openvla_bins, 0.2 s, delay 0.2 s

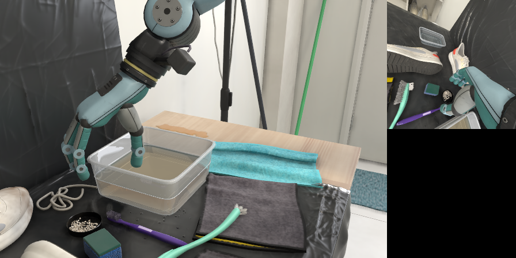R -128 54 584, 0 92 39, -92 16 -37, 64, tips 15 7 125, 21 87 126, 4 87 125, -12 88 122, -27 86 110. Camera 428, 0 -92 -39

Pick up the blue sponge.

127 131 128 129 127 127 172 128 128 128 128 128 128 128 128 128 128 128 128 128 128 128
